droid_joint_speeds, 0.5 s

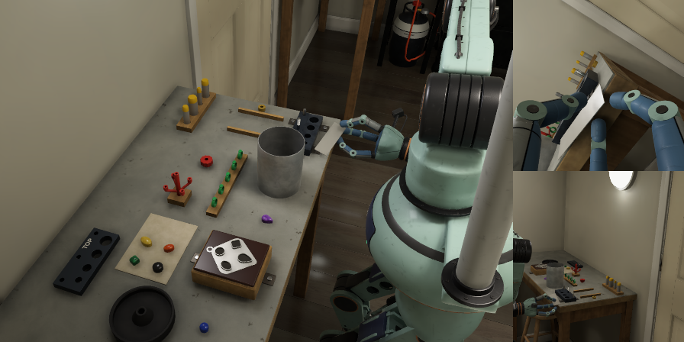R joints 91 83 125 90 99 -26, 181 -272 -5, 100 -9 1, 1 1 -100, 29, tips 0 -23 147, 20 12 146, -19 11 146. Torso joints 280. Base. Camera 91 719 783, 22 -68 -69, -95 -32 1

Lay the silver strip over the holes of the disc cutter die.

[0.00, 0.00, 0.00, 0.00, 0.00, 0.00, 0.91, 0.000, 0.012, 0.000, -0.006, -0.003, 0.000, 0.007, -0.003, 0.000, 0.000, 0.000, 0.000, 0.000]
